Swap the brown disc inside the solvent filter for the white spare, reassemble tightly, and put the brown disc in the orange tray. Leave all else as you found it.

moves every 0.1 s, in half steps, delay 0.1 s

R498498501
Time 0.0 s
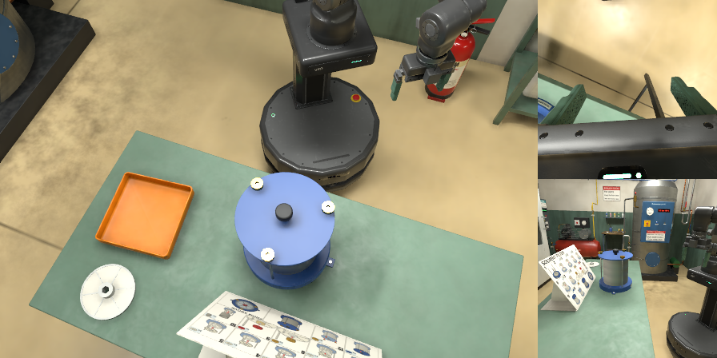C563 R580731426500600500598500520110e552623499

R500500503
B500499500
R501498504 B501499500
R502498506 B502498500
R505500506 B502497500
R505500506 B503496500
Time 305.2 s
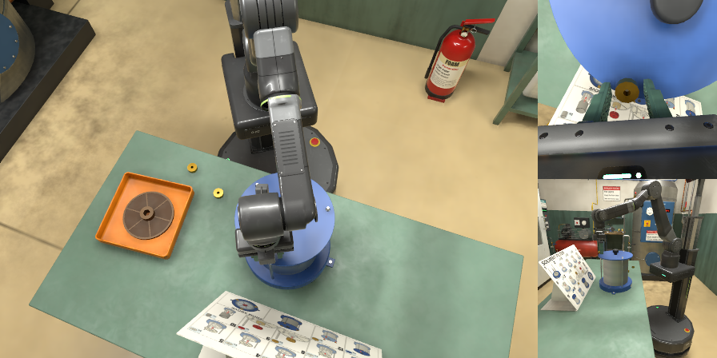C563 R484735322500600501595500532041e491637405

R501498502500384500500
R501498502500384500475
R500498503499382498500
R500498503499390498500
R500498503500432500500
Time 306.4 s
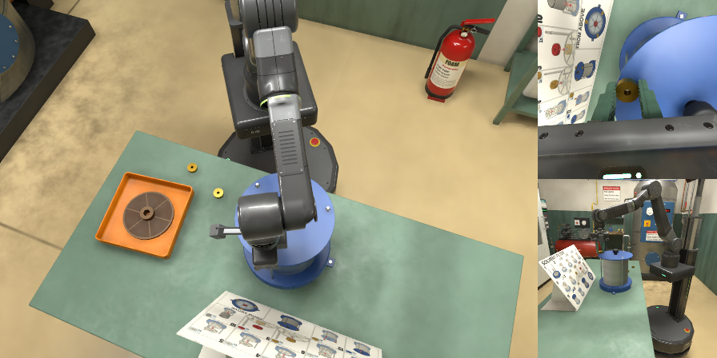C563 R484735322500600500499500600027e491637405

R501500502500616500500
R501500502500618500500
R501500502500618500500
R501500502500616500500
R501500502501616502500
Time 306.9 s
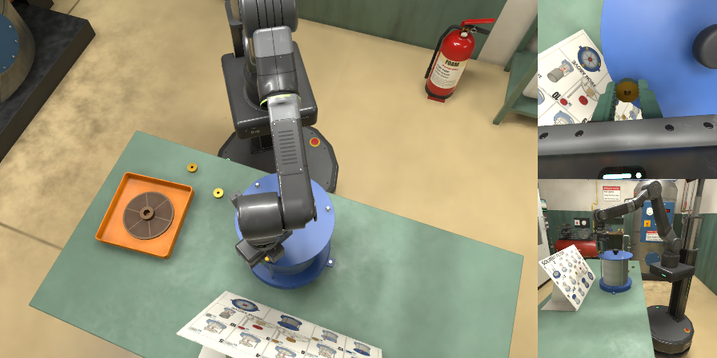C563 R484735322500600500588500548027e491637406

R501500502501618502500
R501500502500618500500
R501500502500618500500
R501500502500618500500
R501500502500616500500
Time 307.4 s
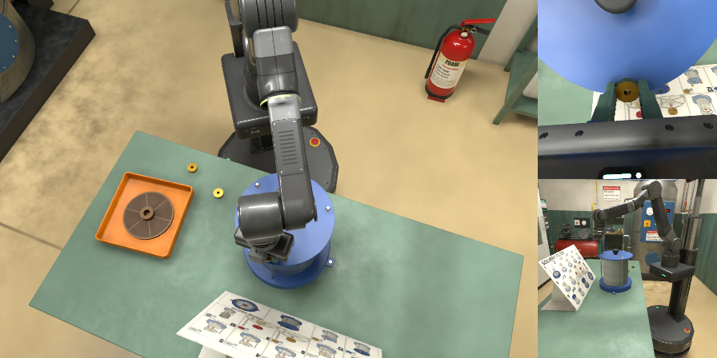C563 R484735322500600500582500443027e491637406

R501500502500616500500
R501500502500618500500
R501500502500618500500
R501500502500618500500
R500500503500616500500
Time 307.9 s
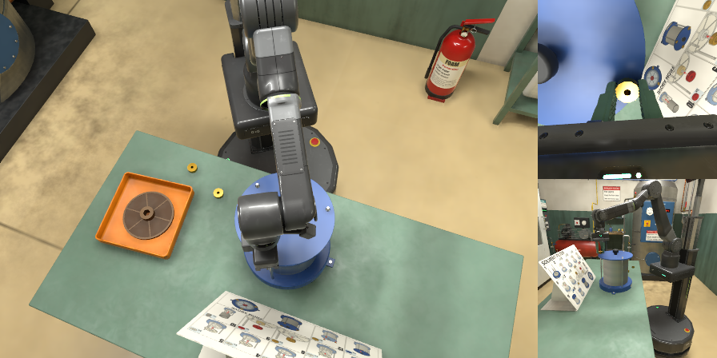C563 R484735322500600500486500401027e491637406

R500500503500616500500
R500500503501618502500
R501500502501610502514
R501500502500568500500
R501500502500524500500
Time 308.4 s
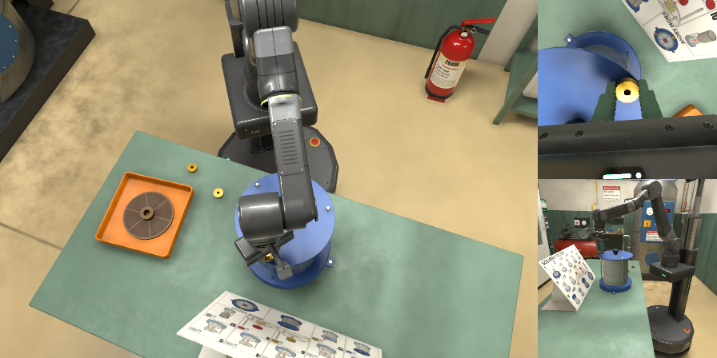C563 R484735322500600500408500461027e491637406

hold
R500498503
hold
R500498503500492500500
R501498502500452500500
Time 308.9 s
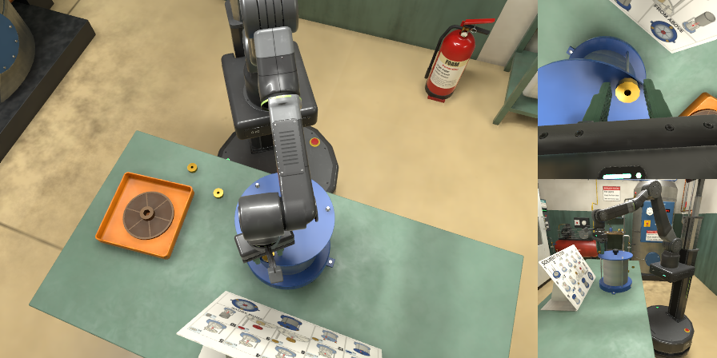C563 R484735322500600500407500464041e491637406

R500498500500408500500
R500498503500386500500
R500500503500382500500
R500498503499382498500
R500498503500384500500
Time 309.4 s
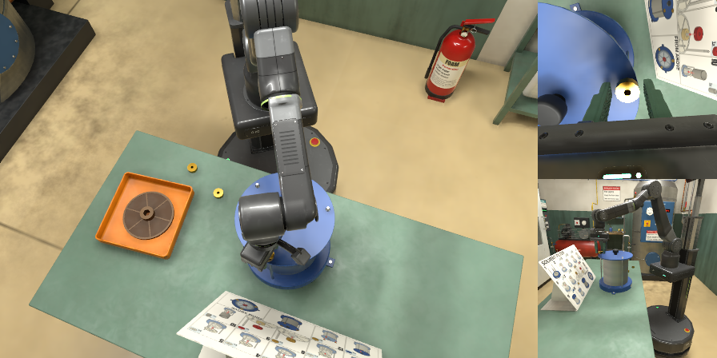C563 R484735322500600500470500405041e491637406

R500498503500384500500
R501500502500382500500
R500500500500382500500
R500498503500384500500
R500498503500384500500
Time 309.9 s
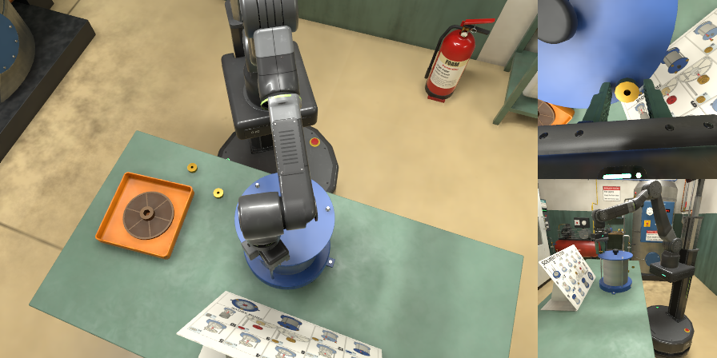C563 R484735322500600500572500430041e491637406

R500498503500382500500
R501498502500382500500
R501498502500384500500
R500500503500384500500
R500500503500382500500
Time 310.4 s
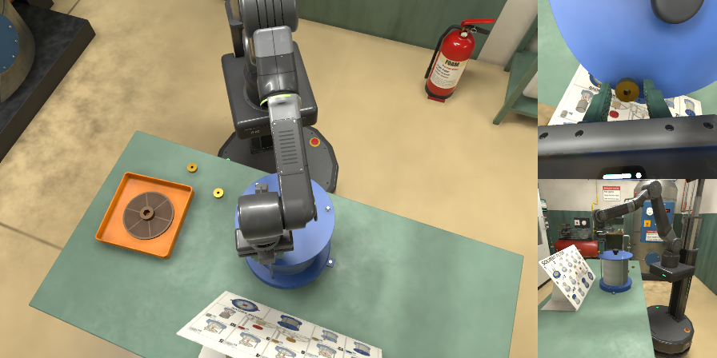C563 R484735322500600500595500532041e491637406

R500498503500382500500
R501498502500384500500
R500498500500384500500
R498498501500382500475
R500498503498382501500
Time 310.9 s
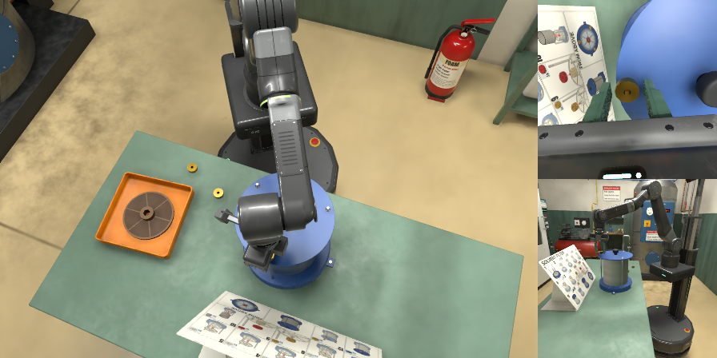C563 R484735322500600501514499599041e491637405

R500498503498392501500
R501498502500432500500
hold
R501500502500496500500
hold
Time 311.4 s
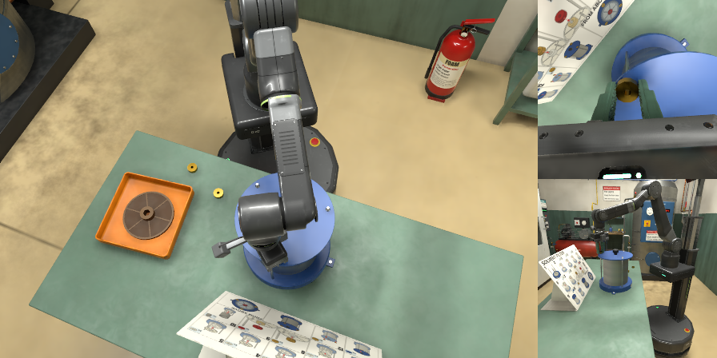C563 R484735322500600500453500588027e491637405

hold
hold
R501500502500550500500
R501500502500598500500
R501500502500616500500
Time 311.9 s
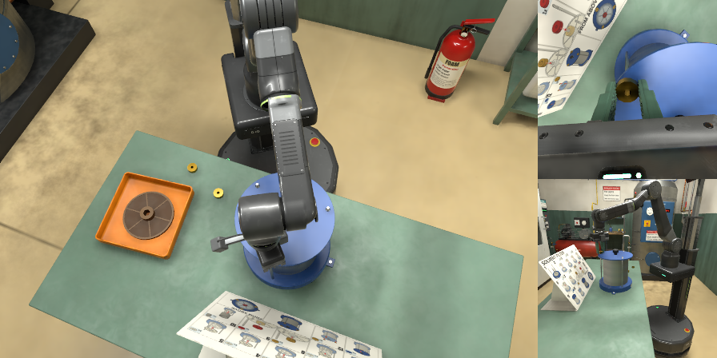C563 R484735322500600501486499599027e491637405

R501500502500618500500
R501500502498618501500
R501500502498618501500
R501500502500618500500
R501500502500620500500
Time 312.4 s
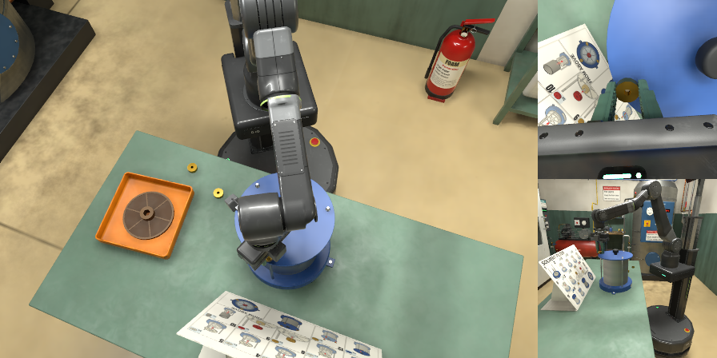C563 R484735322500600500582500558027e491637405

R501500502498620501500
R501500502500618500500
R501500502500618500500
R501500502500618500500
R501500502500616500500
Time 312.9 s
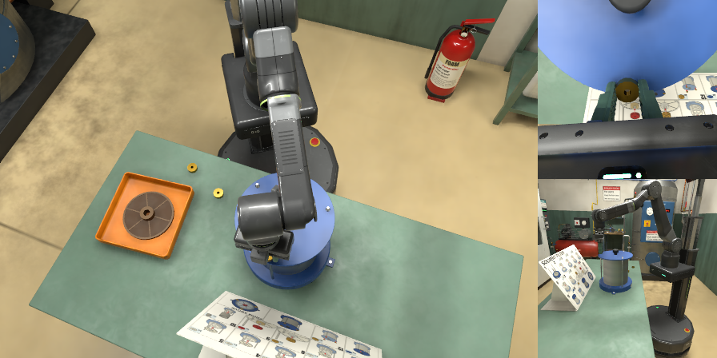C563 R484735322501600500588500452027e491637405

R501500502500616500500
R501500502500618500500
R501500502501618502500
R501500502501618502500
R501500502500618500500
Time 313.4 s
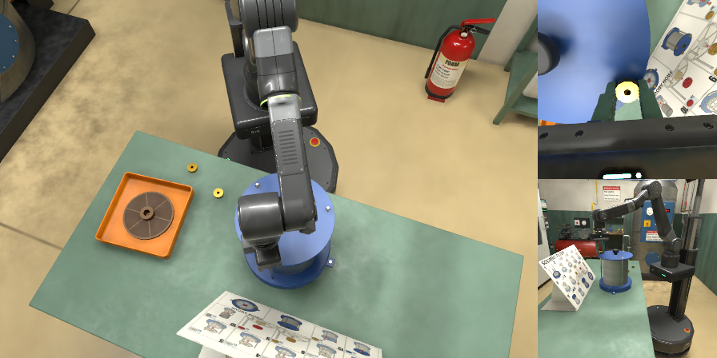C563 R484735322500600500497500400027e491637405

R501500502500616500500
R500500503500616500500
R500500503500618500500
R500500503500610500514
R501500502500568500500
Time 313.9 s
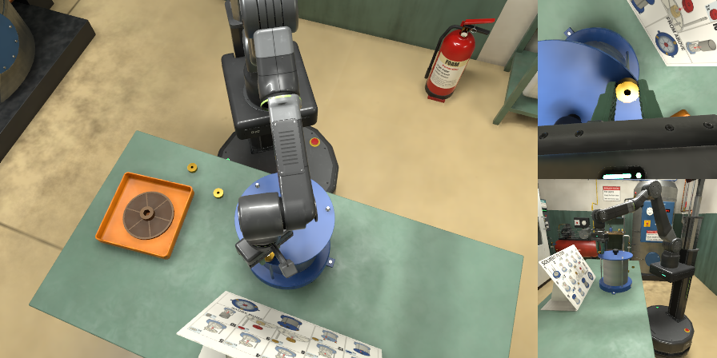C563 R484735322500600500411500455027e491637405

R501500502500524500500
hold
R500498503500492500500
R500498503500450500500
R500498503500406500500
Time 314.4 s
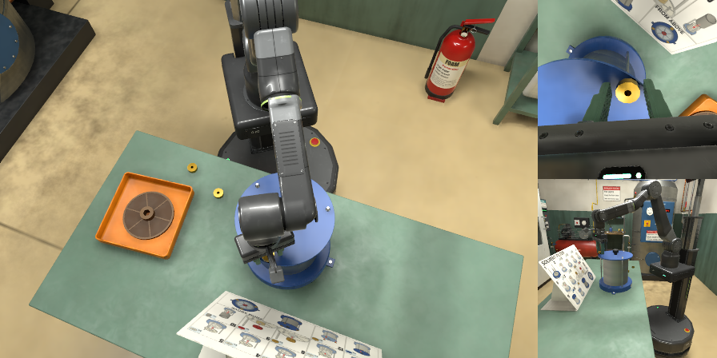C563 R484735322500600500413500451041e491637405

R500498503500388500500
R500498503500384500500
R501498502500382500500
R501498502500382500500
R498498501500384500500
